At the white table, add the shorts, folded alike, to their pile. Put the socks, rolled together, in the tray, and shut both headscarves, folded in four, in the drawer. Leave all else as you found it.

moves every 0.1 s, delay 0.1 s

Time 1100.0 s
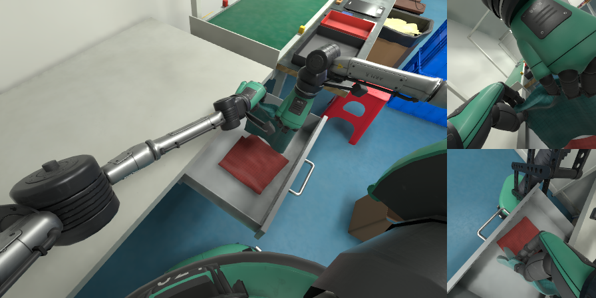C557 R560618352522588543452548426002t514535625i521552626m504552626r487549623l472549609e612548291 L532620372522588543453548426000t518458622i523442626m504447625r487451621l472449609e452569275 E480552

hold
hold
hold
hold
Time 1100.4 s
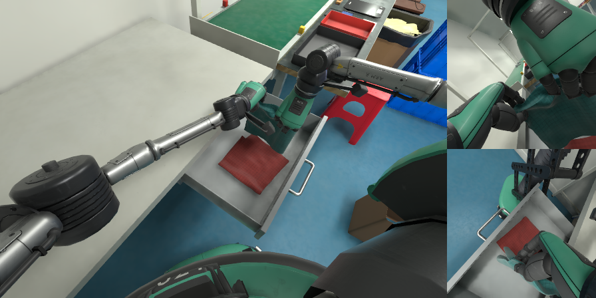C557 R560618352522588543452548426002t514535625i521552626m504552626r487549623l472549609e612548291 L532620372522588543453548426000t518458622i523442626m504447625r487451621l472449609e452569275 E480552

hold
hold
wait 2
R498500497 L498500497
R496501494 L496501494
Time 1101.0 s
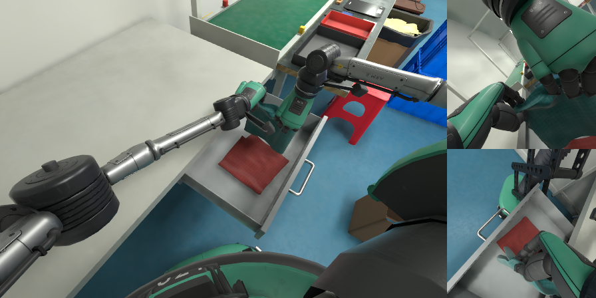C557 R560618352522588543452548426002t514535625i521552626m504552626r487549623l472549609e612548291 L532620372522588543453548426000t518458622i523442626m504447625r487451621l472449609e452569275 E480552

R494503491 L494502492
R494504490 L494503491
R494506490 L494505490501500500500
R494507490 L493509490
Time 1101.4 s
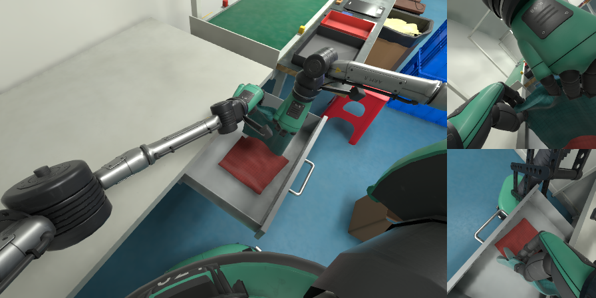C557 R558619349522588543452548426002t514535625i521552626m504552626r487549623l472549609e612548291 L530621369522588543453548426000t518458622i523442626m504447625r487451621l472449609e448571274 E480552

R493513490 L493514490500500500500
R492518489 L493519489
R492522487499499501500 L493522488499500501500
R492523486498499501500 L491523487498500501500
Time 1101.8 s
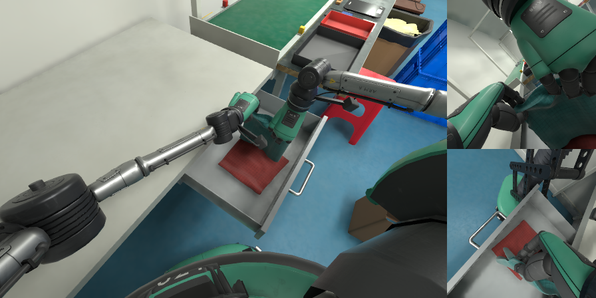C557 R555625346522587543452548426002t514535625i521552626m504552626r487549623l472549609e612550290 L527626365522587543453548426000t518458622i523442626m504447625r487451621l472449609e445576270 E480552

R491523485498500501500 L490523486498500501500e492509492
R489522484498500501500 L489522484498500501500
R487521482497500502500 L488522482497500502500
R488520481497500502500 L488521481497500502500
